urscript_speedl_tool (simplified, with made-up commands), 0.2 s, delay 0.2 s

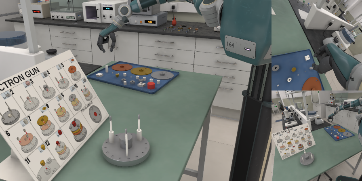R -157 370 1369, -1 100 0, -98 -1 -20, 24, tips 15 27 124, 23 66 125, 6 67 125, -10 40 66, -22 39 60. Base. Camera 523, 0 41 91, 100 1 0

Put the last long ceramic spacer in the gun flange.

speedl(in_tool([-0.065, 0.011, 0.188, 0.00, 0.00, 0.00]), a=5)
rq_move(189)
set_thumb([0.000, 0.000, 0.000])
set_index([0.000, 0.000, 0.000])
set_middle([0.000, 0.000, 0.000])
set_ring([0.000, 0.000, 0.000])
set_little([0.000, 0.000, 0.000])
set_base([0.000, 0.000, 0.00])
